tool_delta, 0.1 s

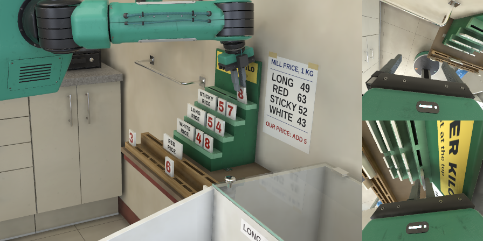R 202 410 1613, 20 98 10, 86 -22 47, 14. L -113 276 1884, 0 100 0, 62 0 -78, 110. Base. Camera 675, 1 31 95, 100 -2 0

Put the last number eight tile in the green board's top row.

R500502502497500500499 L500500500 B500500500
